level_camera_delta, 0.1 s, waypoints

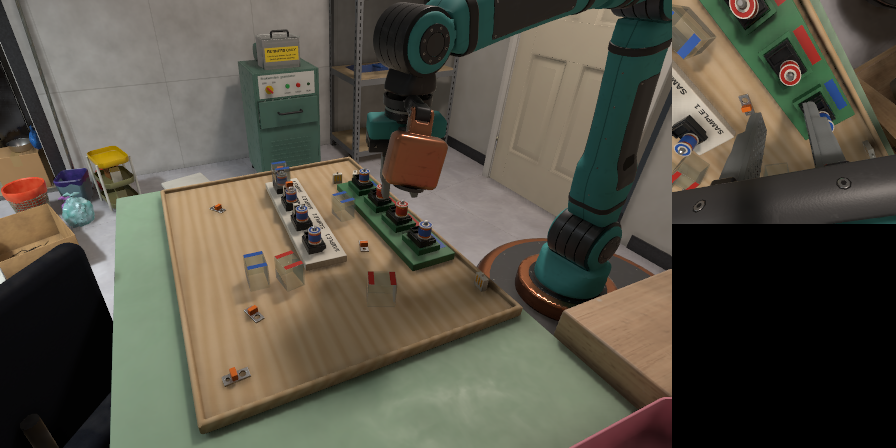R 103 314 596, 0 100 0, 100 0 5, 35. Camera 1263, 0 54 84, 100 0 0

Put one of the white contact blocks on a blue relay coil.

R400500600500578500500
